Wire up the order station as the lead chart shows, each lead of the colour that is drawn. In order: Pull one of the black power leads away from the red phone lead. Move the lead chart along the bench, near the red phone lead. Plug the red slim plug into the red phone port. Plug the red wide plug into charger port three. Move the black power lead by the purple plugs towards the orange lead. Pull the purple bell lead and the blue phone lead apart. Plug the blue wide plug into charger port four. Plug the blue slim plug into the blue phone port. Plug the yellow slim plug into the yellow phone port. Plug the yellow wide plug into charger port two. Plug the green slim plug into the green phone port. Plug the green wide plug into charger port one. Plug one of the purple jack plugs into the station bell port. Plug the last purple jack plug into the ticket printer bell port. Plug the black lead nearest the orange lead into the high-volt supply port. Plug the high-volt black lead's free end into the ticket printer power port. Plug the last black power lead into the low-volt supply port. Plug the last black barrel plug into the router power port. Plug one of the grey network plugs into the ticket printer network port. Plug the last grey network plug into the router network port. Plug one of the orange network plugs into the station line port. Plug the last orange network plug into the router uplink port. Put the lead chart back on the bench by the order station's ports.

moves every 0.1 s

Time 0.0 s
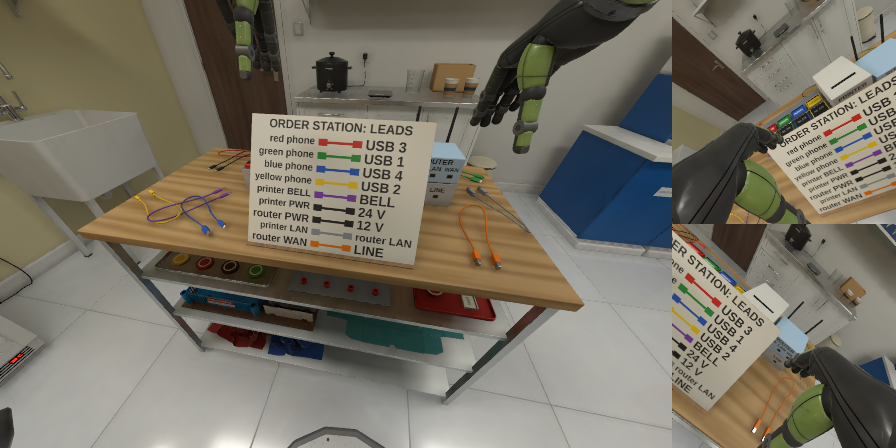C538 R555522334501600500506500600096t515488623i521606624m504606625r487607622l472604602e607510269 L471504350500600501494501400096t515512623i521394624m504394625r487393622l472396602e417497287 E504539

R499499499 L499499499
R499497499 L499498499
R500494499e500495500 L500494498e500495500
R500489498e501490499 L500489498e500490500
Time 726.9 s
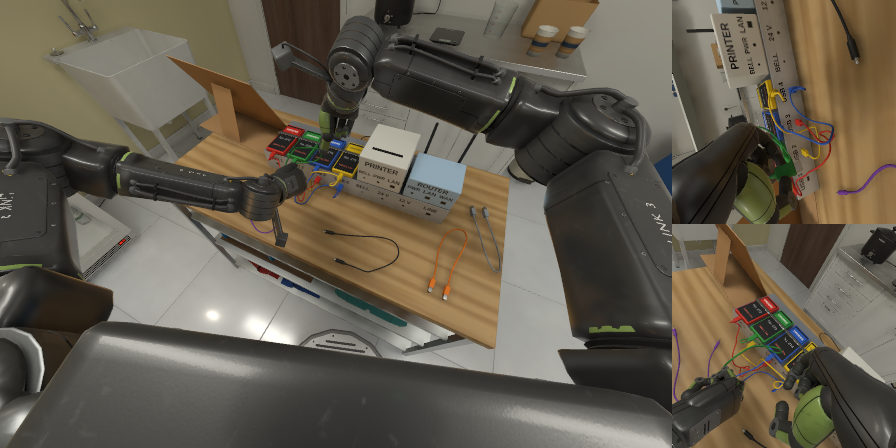C556 R492582356478595480504522597008t517531606i518563607m507544574r490540565l478539559e570541309 L461613360454564561415489448003t517467607i519443607m507455563r490457556l478459551e396548306 E507557

R519499482488518503500 L495472501481501480500
R518501483487518504500e511500497 L494472502481500480500
R517503483487517504500 L494473501481499480500e482479478
R516504483487516505500 L494472502482498479500e485481480
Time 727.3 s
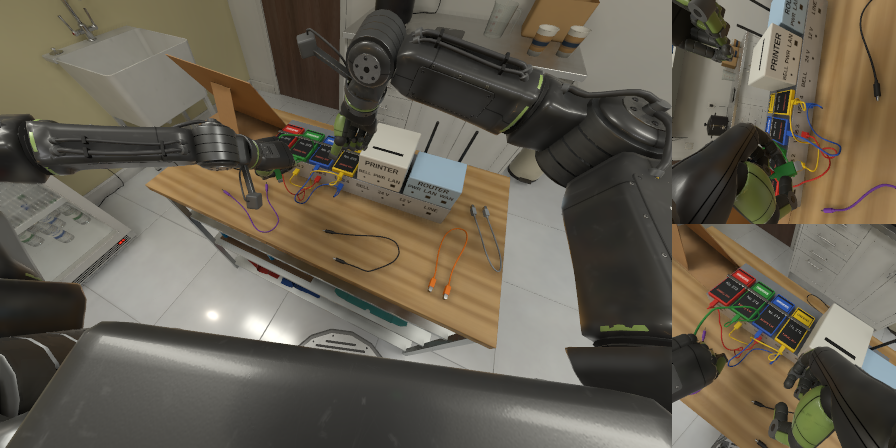C556 R499582349465589470528540587009t518530606i518564608m507544574r490540566l478539559e576541308 L459602360478589540414501449003t517467607i518443607m507455563r490457556l478459551e385538295 E507557

R515504483487516506500 L494471503483495479500
R514506484487516506500 L494473504484491479500
R513506484487516507500 L494474505486487481500
R512507484487516508500 L493477506490481485500
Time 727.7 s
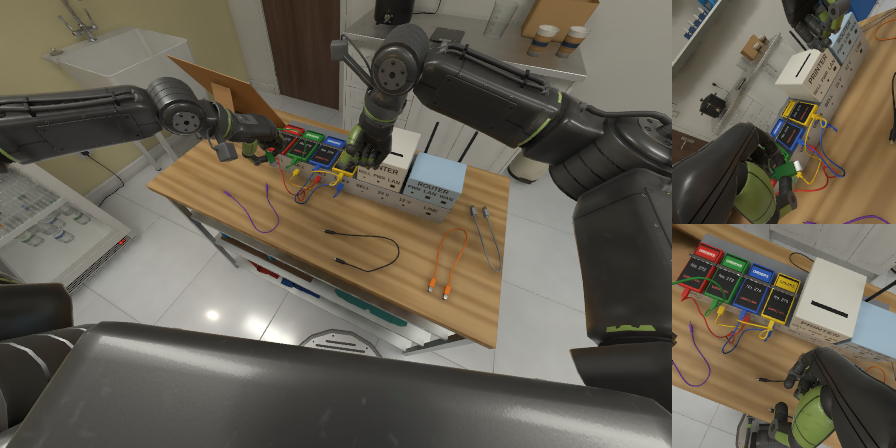C556 R504585342448578465542559569009t518530606i518564608m507544574r490540566l478539559e583546305 L457591362502598518425514435003t517467607i518443607m507455563r490457556l478459551e381535289 E507557

R511508484488515509500 L494480507493477489500
R509510485488515510500 L495484507495474493500e503491501
R507511486488515512500 L496487506497473496500
R505511487489514513500 L497489506499473497500
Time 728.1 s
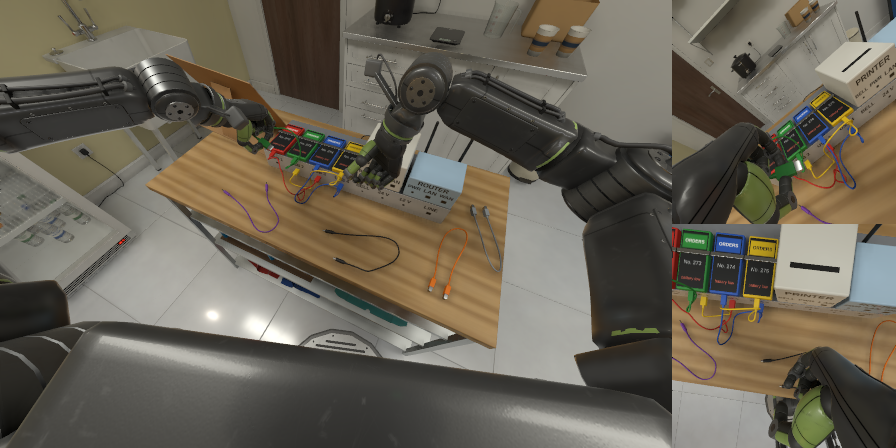C556 R506589336429562466545577546009t518530606i518564608m507544574r490540566l478539559e592553301 L454584365506599514457515411003t517467607i518443607m507455563r490457556l478459551e381532288 E507557

R504511487490514513500 L496491506499472496500
R502512488491514514500 L495493505499472496500
R501514489492514515500 L496495503498473497500
R500515489492513516500 L496496502498473497500
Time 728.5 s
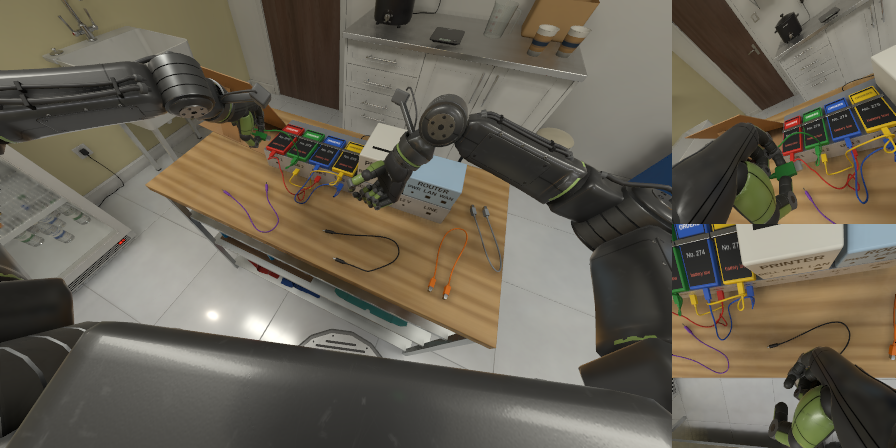C556 R506594332412541476534590526010t518530607i518564608m507544574r490540566l478539559e600563294 L452582368507599514498514401003t517467607i518443607m507455563r490457556l478459551e384530292 E507557

R499514490493512515500e515520481 L496497502499474497500e512492512
R499508493496508509500 L497499501500484498500e509493508
hold
L500499499
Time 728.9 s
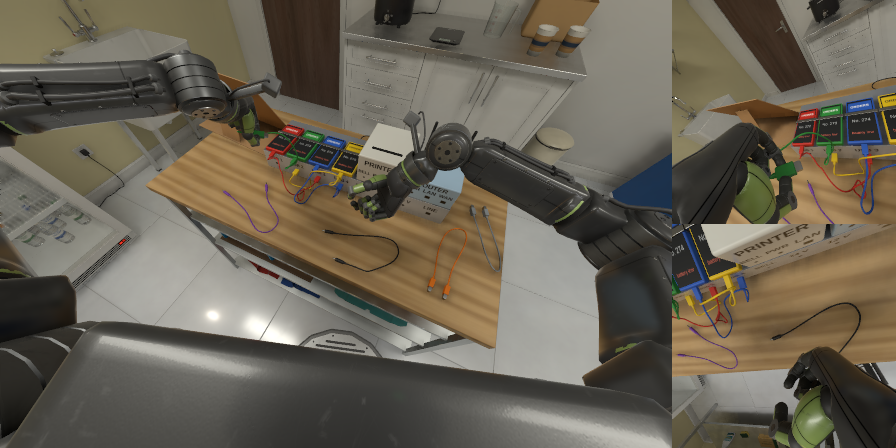C556 R505597330406529483526595519010t518530607i518564608m507544574r490540566l478539559e604569289 L450582368507599515517513402003t517467607i518443607m507455563r490457556l478459551e386528295 E507557

R500499499500499500500 Lt503479486i504519488
hold
hold
R499506496497506507500 L498500499499488499500
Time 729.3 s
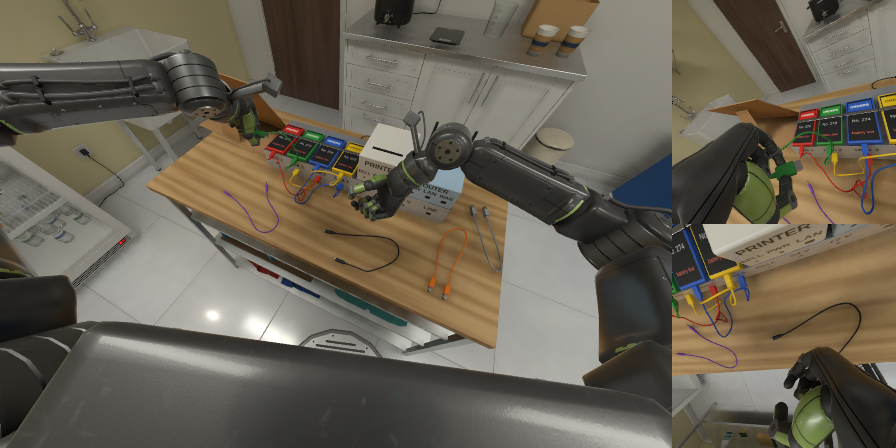C556 R505598330405528483525595518010t518530607i518564608m507544574r490540566l478539559e605569289 L450582368506599515519513403003t518466606i519442608m507455563r490457556l478459551e387528295 E507557

R496514493494511514500 L494502501498477497500
R494518492493513517500 L493504502498473496500
R492518493494514517500 L491506502498473497500
R488520496495513517500 L488510502498473497500e515499513
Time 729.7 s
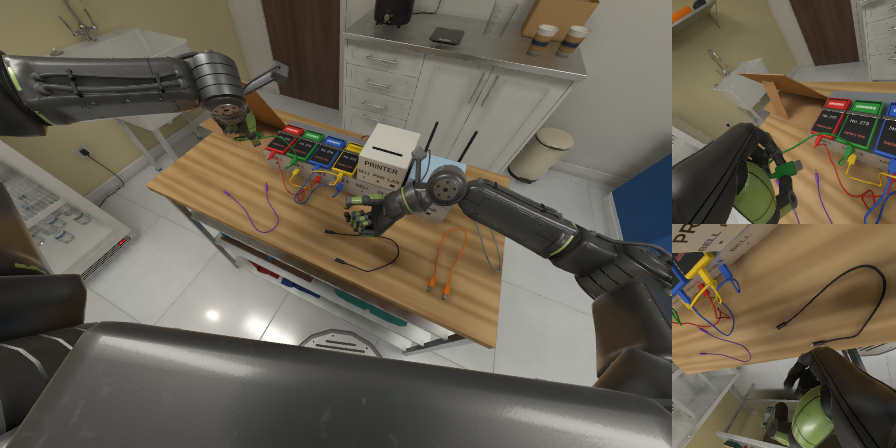C556 R501605328400503501503600505010t518530607i518564608m507544574r490540566l478539559e608580280 L446585370506599514557508418003t518466606i519442608m507455563r490457556l478459551e392528300 E507557

R484522499495513517500 L486514502499472496500
R479524503496512515500 L483521502501473496500
R476524507497511514500 L481529502502475495500
R473524511498510512500 L478537502505478495500
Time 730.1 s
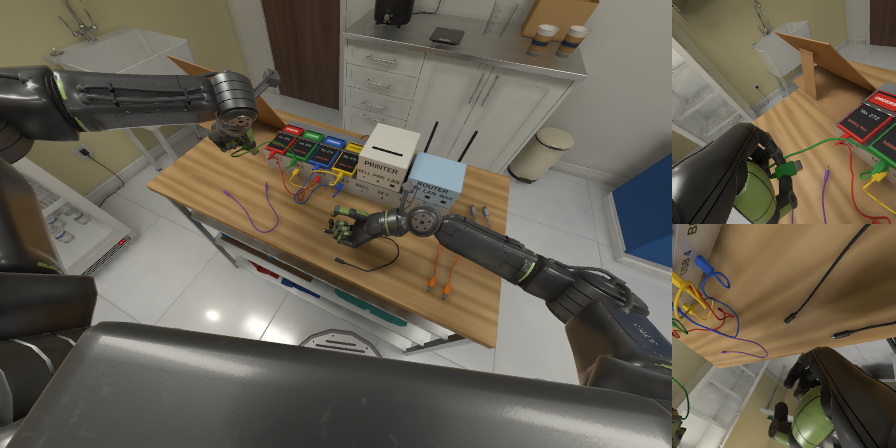C556 R491614331404481519480598501010t518530607i518564608m507544574r490540566l478539559e603593275 L439596371508598518584503446003t518466606i519442608m507455563r490457556l478459551e395532304 E507557

R471522514499508510500 L477543501507482495500e495522501
R471518515500506508500 L479547501508488495500e497522501
R472515515501505506500 L483548502507492497500e499523502
R474511515501504504500 L489548503505495498500e503526505
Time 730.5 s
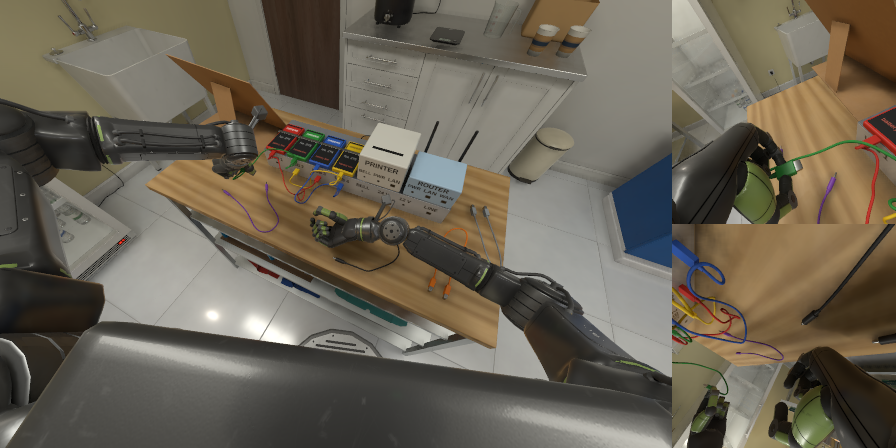C556 R479622338408470526470595503010t518530607i518564608m507544574r490540566l478539559e590604275 L431617373510595530592502462003t518466606i519442608m507455563r490457556l478459551e394541305 E507557

R477506514500503502500 L495544504503497499500e506522507
R487503508 L499527502
R496501502 L501509500
R501498499
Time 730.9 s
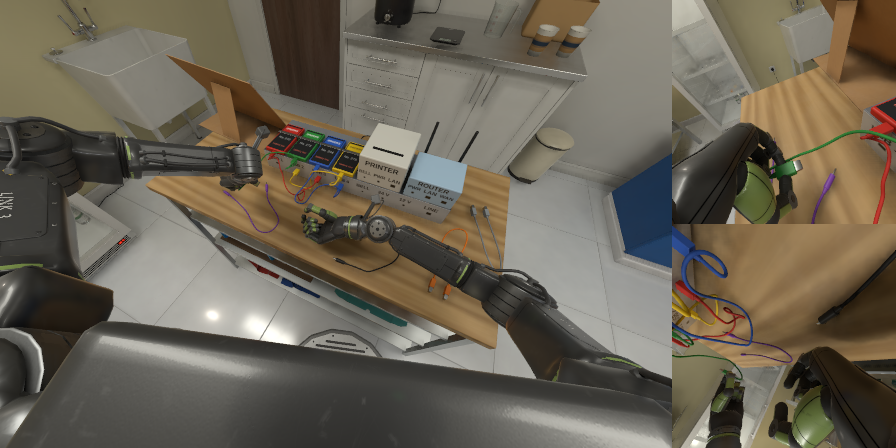C556 R474624341409469528469595503010t518530607i518564608m507544574r490540566l478539559e583606277 L430628374510594531593503464003t518466606i519442608m507455563r490457556l478459551e396548306 E507557

L501497498
hold
hold
hold
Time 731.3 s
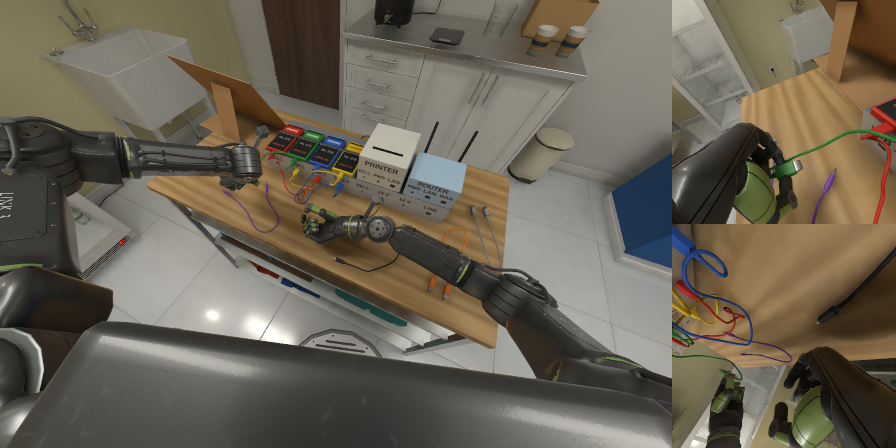C556 R474624341409469528469595504010t518530607i518564608m507544574r490540566l478539559e583606278 L430627374510594531593503463003t518466606i519442608m507455563r490457556l478459551e396548306 E507557

L501498500
hold
L501498499
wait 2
R490501506500500501500 L501512503
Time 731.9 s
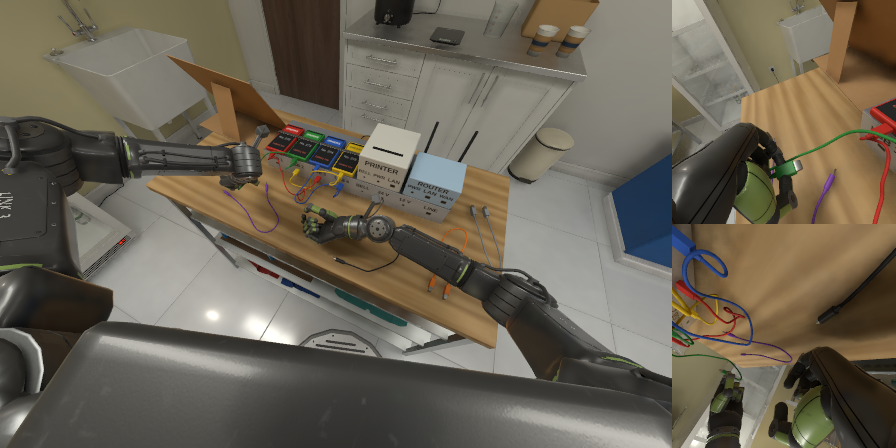C556 R474623341409469528469595504010t518530607i518564608m507544574r490540566l478539559e583606278 L430627375510594531593503463003t518466606i519442608m507455563r490457556l478459551e396548307 E507557

R479503513500501501500 L503524507
R474503515500501501500 L504524511
R476503515500501501500 L505516512
R478503513500501501500 L507511513e517507510
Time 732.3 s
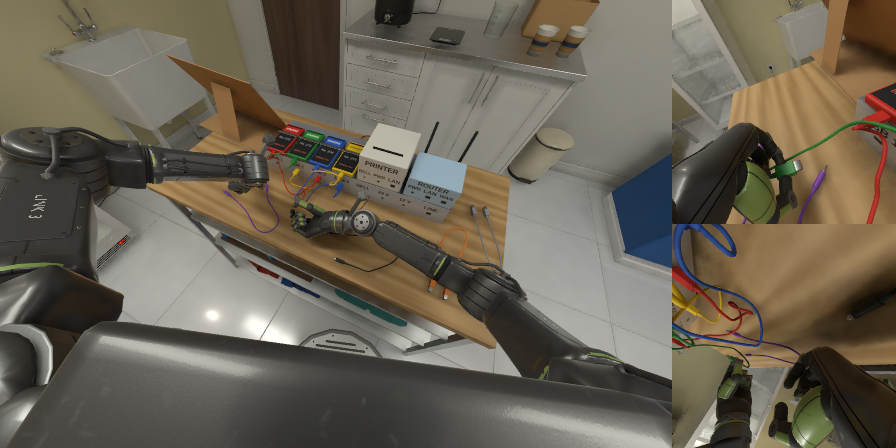C556 R464625347410468529467594504010t518530607i518564608m507544574r490540566l478539559e571607281 L431637379510595531593502464003t518466606i519442608m507455563r490457556l478459551e401554310 E507557

R480502511500501501500 L509509515
R484501509 L509506515501500500500
R488501507500501500500 L508505512
R493500504 L504502506
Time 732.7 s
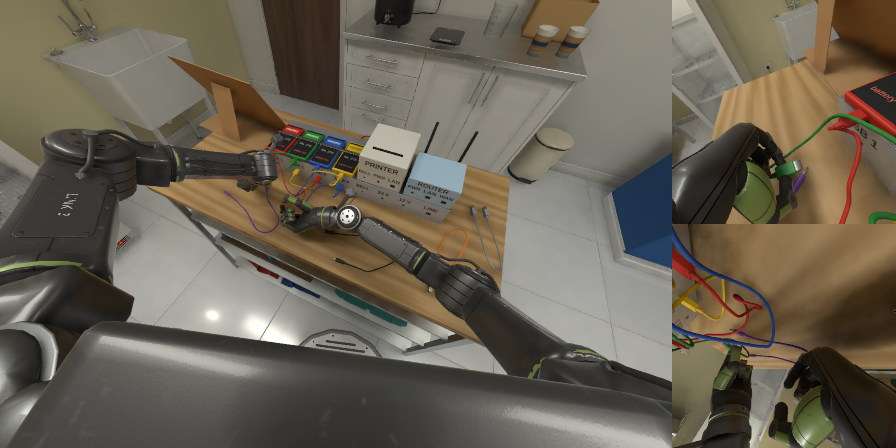C556 R456627352411467530466594504010t518530607i518564608m507544574r490540566l478539559e561608283 L434641386510594532593502464003t518466606i519442608m507455563r490457556l478459551e408557313 E507557

L502499501
hold
hold
hold
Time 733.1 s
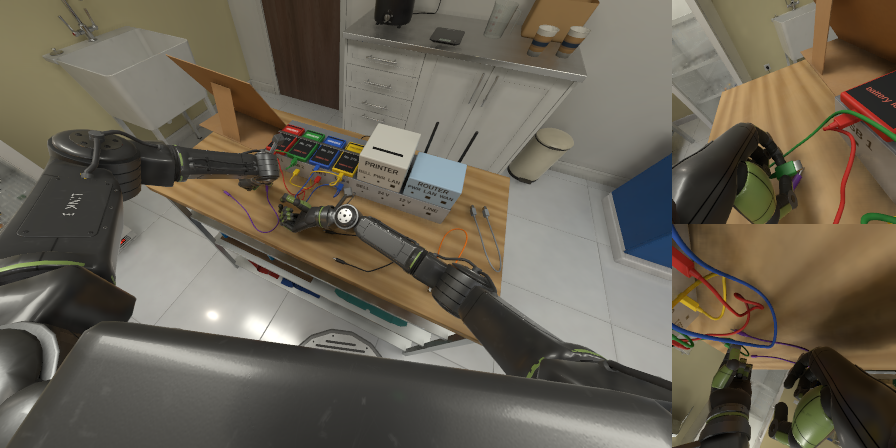C556 R455627352411467530467594505010t518530607i518564608m507544574r490540566l478539559e560607283 L435641386510594532593502463003t518466606i519442608m507455563r490457556l478459551e409557314 E507557

hold
L503499507499500499500
L506500515497499499500
L509500520496499499500
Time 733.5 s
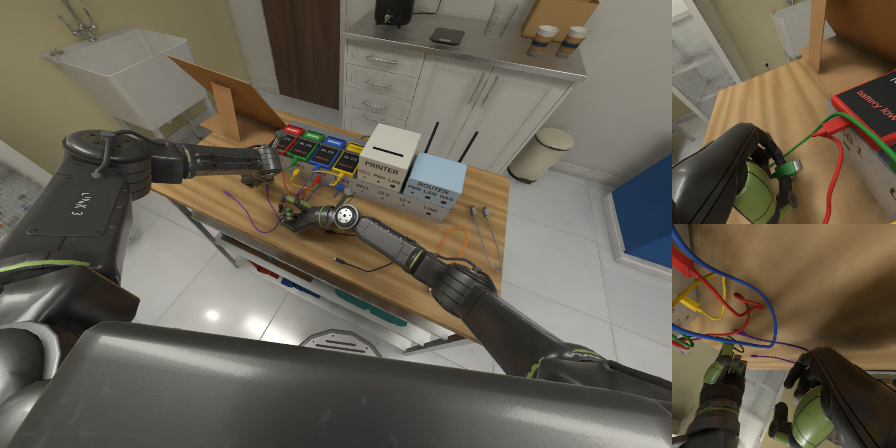C556 R455627353411467530467594505010t518530607i518564608m507544574r490540566l478539559e560607284 L436642391511595529593500464003t518466606i519442608m507455563r490457556l478459551e412558315 E507557

L510500522495499499500
L508499519
L507499514499499500500
L506499511
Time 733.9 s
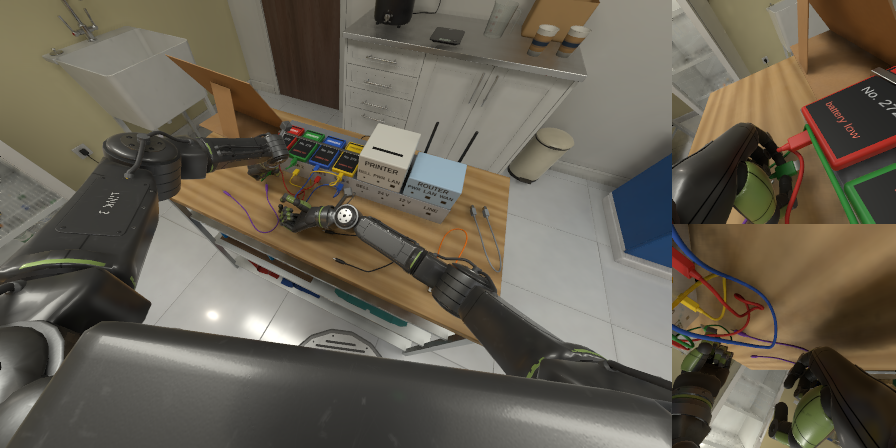C556 R455627352411467530467594505010t518530607i518564608m507544574r490540566l478539559e560607283 L439642399512596525594498466002t518466606i519442608m507455563r490457556l478459551e421561318 E507557

L505498509500500500500
L504498508i504521487e516501504
L504498507e515502504
L503497504
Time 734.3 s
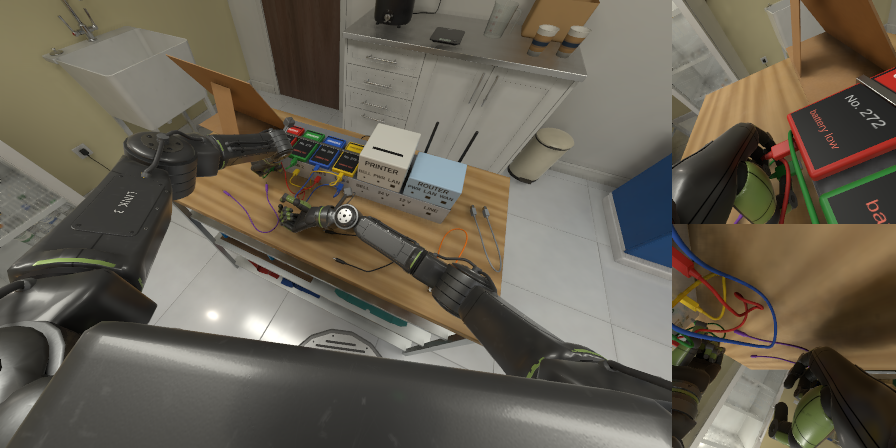C556 R455627352411467530467594505010t518530607i518564608m507544574r490540566l478539559e560607283 L441642403512596525594497465003t518466607i519442608m507455563r490457556l478459551e427562319 E507557

hold
hold
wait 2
L502498500
L503498501
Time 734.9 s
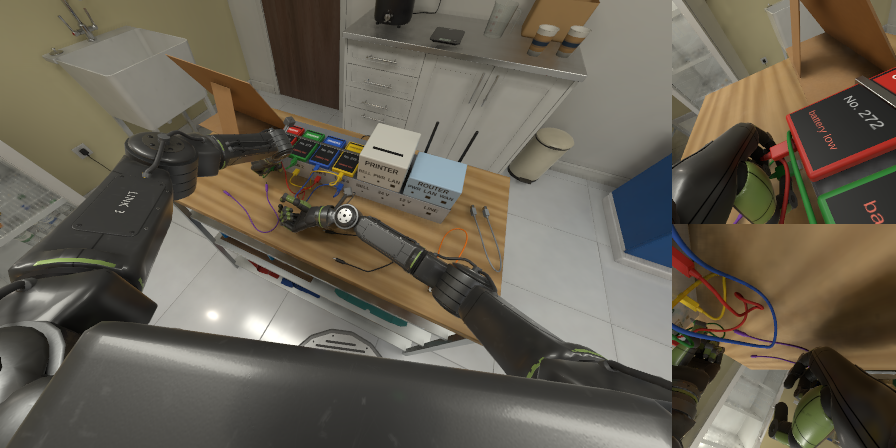C556 R455627352411467530467594505010t518530607i518564608m507544574r490540566l478539559e560607283 L441642403512596525594498465003t518466607i519442608m507455563r490457556l478459551e427562320 E507557

L503498501
L502498500
L502498500
L502498500
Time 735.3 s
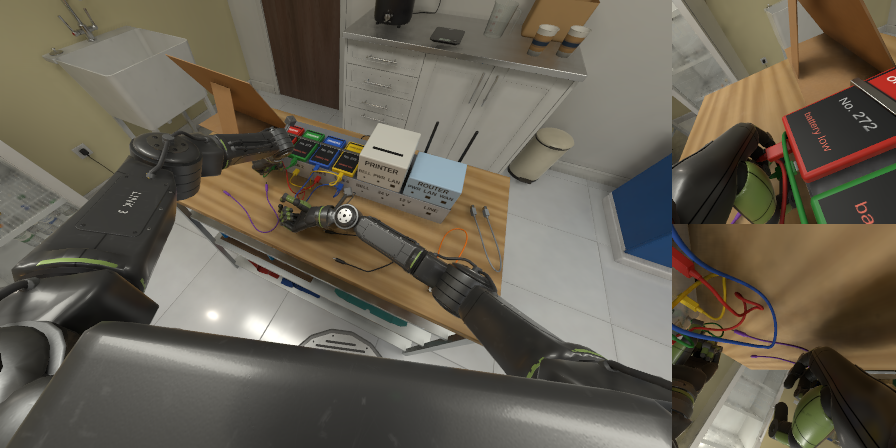C556 R455627352411467530467594505010t518530607i518564608m507544574r490540566l478539559e560607283 L442642404512596525594498465003t518466607i519442608m507455563r490457556l478459551e429563320 E507557

L501498500
L501499500
L501499500
L500498500
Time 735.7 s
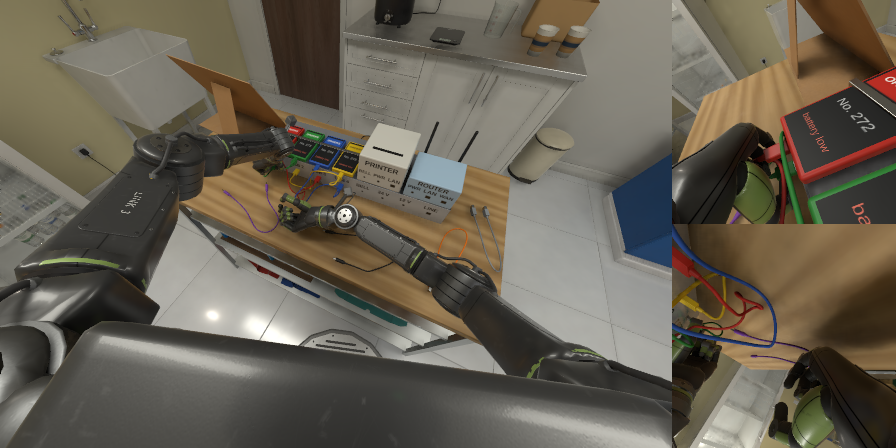C556 R455627352411467530467594505010t518530607i518564608m507544574r490540566l478539559e560607284 L442642405512596525594498465002t517466607i519442608m507455563r490457556l478459551e429563320 E507557

L501499500
L502499500
L503498499
L503496499
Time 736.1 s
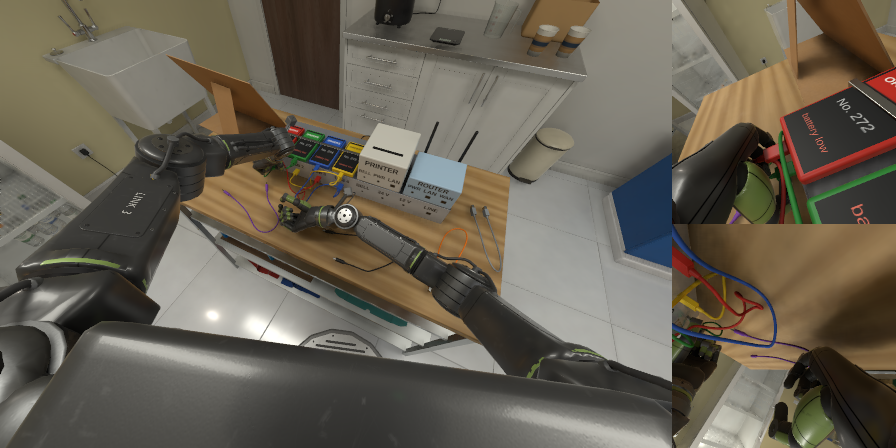C556 R455627353411467530467594505010t518530607i518564608m507544574r490540566l478539559e560607284 L442642405512596525594498465002t517466606i519442608m507455563r490457556l478459551e430563320 E507557

L502496500
L501497501
L502498501
L503498501
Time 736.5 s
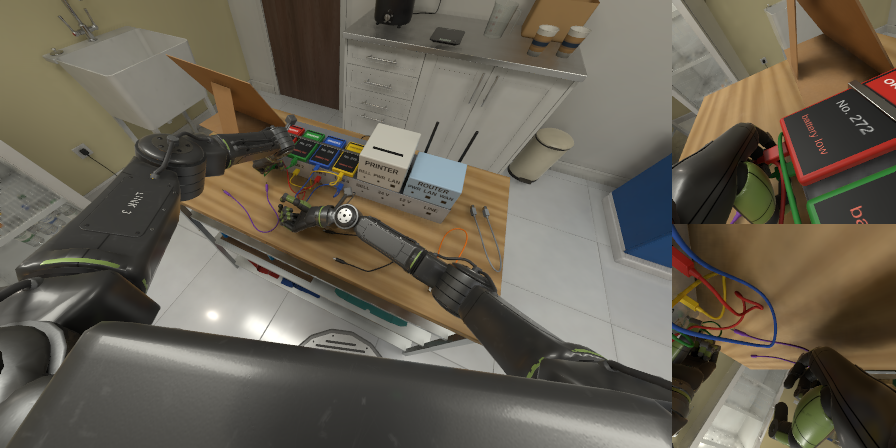C556 R455627353411467530467594505010t518530607i518564608m507544574r490540566l478539559e560607284 L442641405511596525594498465002t517466607i519442608m507455563r490457556l478459551e430563320 E507557

hold
hold
L503498502501499499500
L503498503503498499500
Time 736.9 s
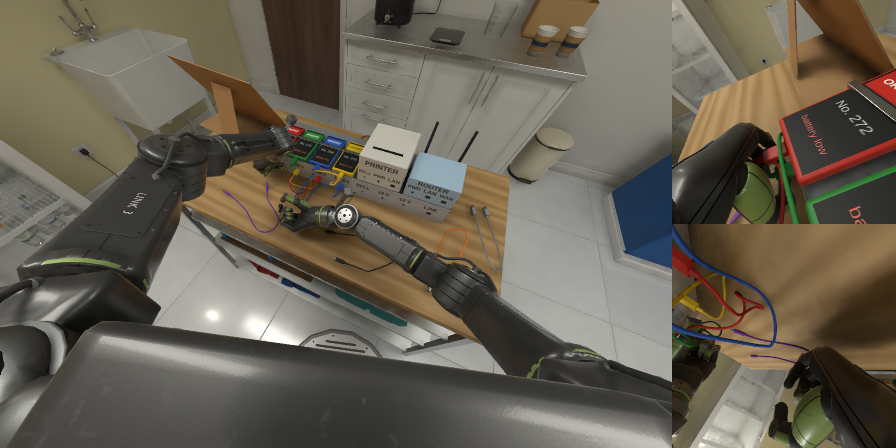C556 R455627353411467530467594505010t518530607i518564608m507544574r490540566l478539559e560607284 L442641405512596525594497466002t516466606i519442608m507455562r490457556l478459551e431564320 E507557

L504497503503498498500
L505497503503499498500
L506498504502499499500
L506498504501499500500t505479487i505522486
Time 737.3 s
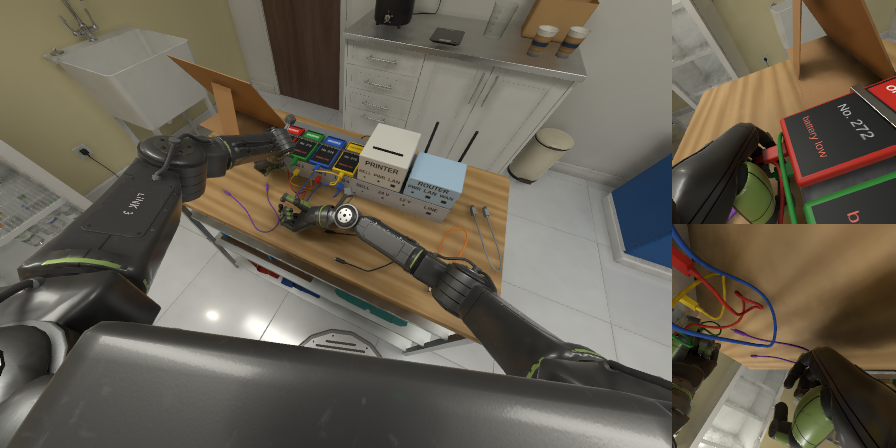C556 R455627353411467530467594505010t518530607i518564608m507544574r490540566l478539559e560607284 L443642406513595529595497469002t515466606i519442608m507455562r490457556l478459551e431564320 E507557

L506498504501499500500
L505498505501499499500
L505497506500499499500
L505495506
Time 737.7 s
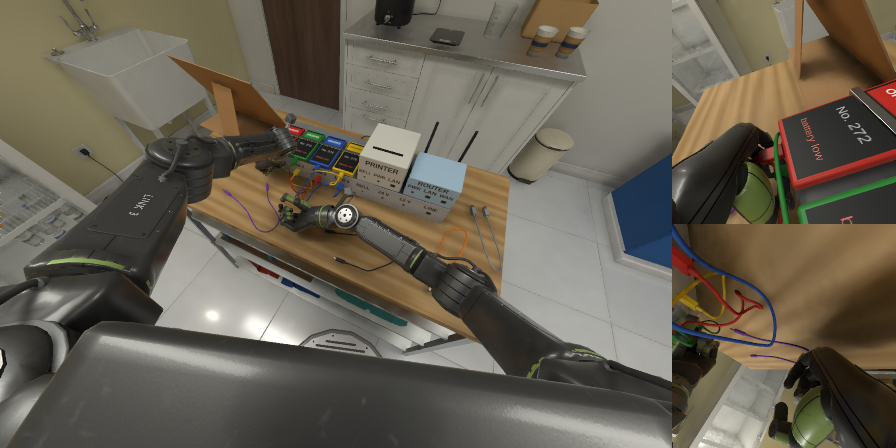C556 R455627353411467530467594505010t518530607i518564608m507544574r490540566l478539559e560607284 L443642408513595530596496471002t515466607i518442608m507455562r490457556l478459551e433565321 E507557

L506496504500499500500
L507496504
hold
L506497504
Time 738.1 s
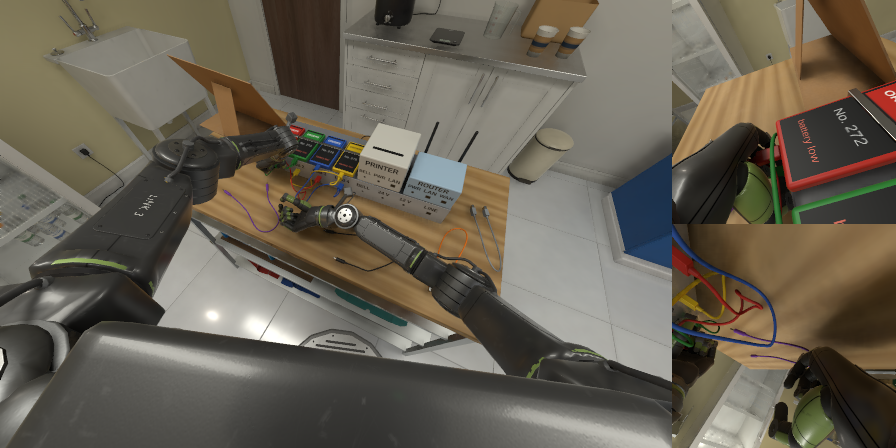C556 R455627353411467530467594505010t518530607i518564608m507544574r490540566l478539559e560607284 L444642408512595530596496472002t514466606i518442608m507455562r490457556l478459551e435566321 E507557

hold
hold
hold
hold
L504497502
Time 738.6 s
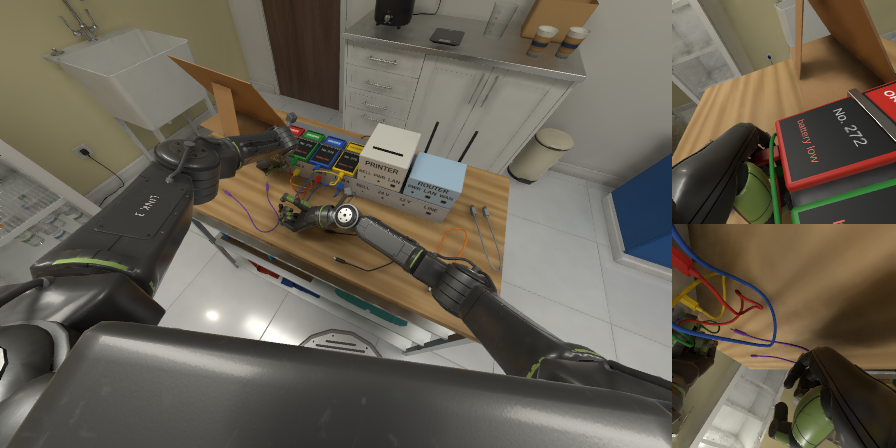C556 R455627353411467530467594505010t518530607i518564608m507544574r490540566l478539559e560607284 L443642408512595530596496472002t513466606i518442608m507455562r490457556l478459551e435566321 E507557

L503498500
L502498499
L501498498
L501498498
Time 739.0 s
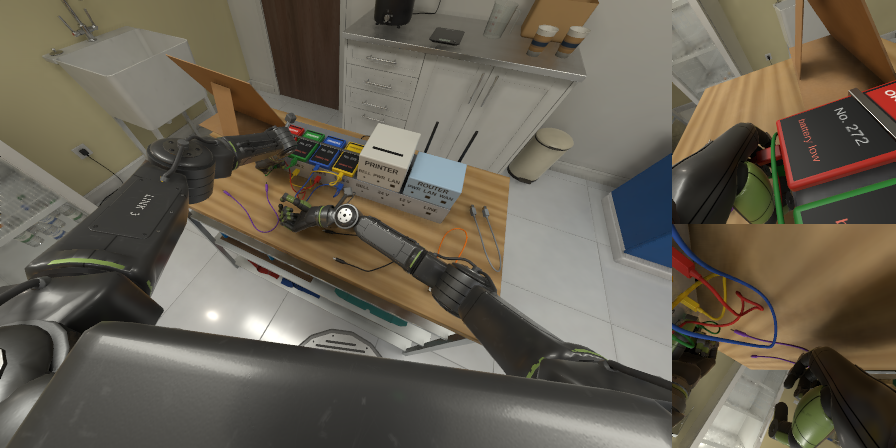C556 R455627353411467530467594505010t518530607i518564608m507544574r490540566l478539559e560607284 L443642407513595530596496472002t515466607i518442608m507455562r490457556l478459551e433565320 E507557

L501499498
hold
L502498499t505479487i505521486
L502498500t504485491i503515491m500501503r500501502l500501501
